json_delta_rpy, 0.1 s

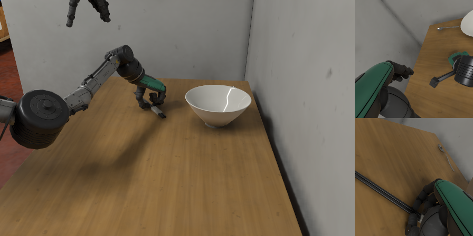R 720 -160 -2, 0 -1 -100, 99 -17 0, 2, tips 18 34 106, 18 58 108, 7 43 65, -10 40 58, -22 40 53. L 593 -37 277, 0 0 -100, -100 0 0, 96, tips 15 12 123, 21 -106 124, 4 -106 125, -13 -107 122, -28 -104 102. Camera 169 -911 462, 58 66 -47, 75 -66 1

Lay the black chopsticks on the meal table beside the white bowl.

{"right": {"position": {"x": 0.3, "y": -0.8, "z": 7.1}, "grip": 0.00}}
